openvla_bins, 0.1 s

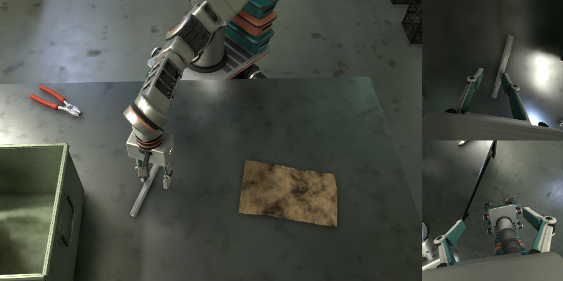R -257 -456 1326, -2 59 81, -68 -60 42, 144. L -147 100 1212, -2 59 81, -95 -26 16, 51. Camera 1083, 2 -59 -81

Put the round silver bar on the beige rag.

128 128 128 128 128 128 255 123 130 131 127 128 129 90
